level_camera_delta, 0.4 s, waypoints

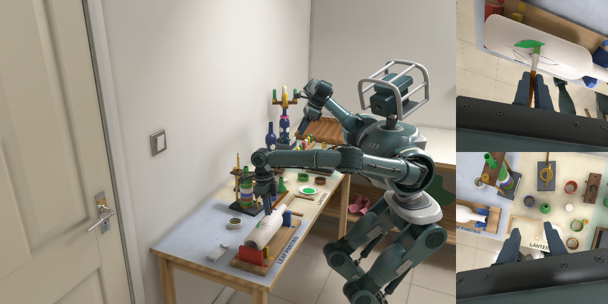R 300 625 1725, -43 90 5, 8 -1 100, 40. L 120 795 1329, 12 98 -13, 39 7 92, 9. Base. Camera 1708, -1 38 92, 100 4 0

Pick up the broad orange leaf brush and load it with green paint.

R500500500 L495494506500500500491
